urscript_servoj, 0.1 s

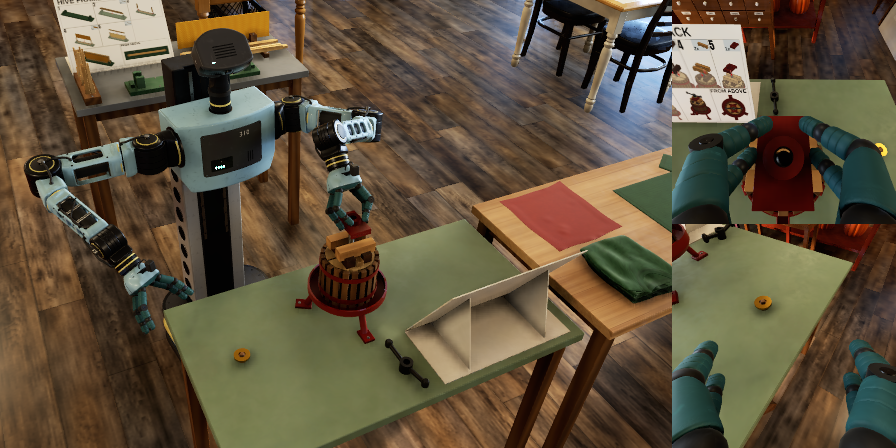R joints 90 104 -98 121 97 -34 75, 482 -378 867, 69 32 -65, 43 -90 0, 112, tips 19 -70 129, 19 70 129, -19 70 129, -19 -70 129. L joints 101 27 -74 87 -117 83 -39, 631 74 1070, 70 -9 -70, -13 -99 0, 24, tips 19 22 129, 19 -18 129, -19 -34 131, -19 33 131. Torso joints 567. Base. Camera 1607 -719 2046, -63 47 -62, 57 82 5
servoj([1.5700, 1.8160, -1.7122, 2.1033, 1.6993, -0.5991, 1.3062]) # right
rq_move(0) # right
set_thumb([0.019, -0.070, 0.129]) # right
set_index([0.019, 0.070, 0.129]) # right
set_middle([-0.019, 0.070, 0.129]) # right
set_ring([-0.019, -0.070, 0.129]) # right
servoj([1.7628, 0.4629, -1.2908, 1.5140, -2.0455, 1.4532, -0.6799]) # left
rq_move(201) # left
set_thumb([0.019, 0.022, 0.129]) # left
set_index([0.019, -0.018, 0.129]) # left
set_middle([-0.019, -0.034, 0.131]) # left
set_ring([-0.019, 0.033, 0.131]) # left
set_torso([0.567])
set_base([0.000, 0.000, 0.0000])

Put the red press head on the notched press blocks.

servoj([1.5699, 1.8169, -1.7123, 2.1042, 1.6992, -0.5988, 1.3060]) # right
set_index([0.019, 0.069, 0.129]) # right
set_middle([-0.019, 0.070, 0.128]) # right
servoj([1.7628, 0.4514, -1.2890, 1.4941, -2.0309, 1.4639, -0.6821]) # left
set_index([0.019, -0.019, 0.128]) # left
set_middle([-0.019, -0.020, 0.129]) # left
set_ring([-0.019, 0.019, 0.129]) # left
set_base([0.000, 0.000, 0.0002])
